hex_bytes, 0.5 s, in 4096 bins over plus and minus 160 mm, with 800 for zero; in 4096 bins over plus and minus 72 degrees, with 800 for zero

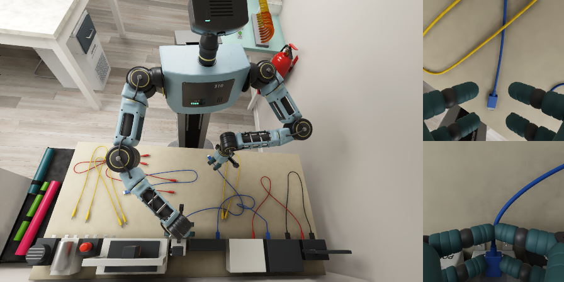R -17 958 42, -1 100 1, 100 1 0, 0, tips 19 -5 107, 19 7 108, -19 13 107, -19 -13 108. L 159 903 353, 0 100 0, -73 0 -68, 26, tips 19 21 109, 19 -21 109, -19 -21 109, -19 21 109. Base. Camera 984, 11 88 46, 99 -13 0

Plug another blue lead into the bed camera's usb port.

861807808800800800FFF80079B84680087585280085484E8007AD85370C80E9577FC801872C3B800800800800800800800800800800800800800800800
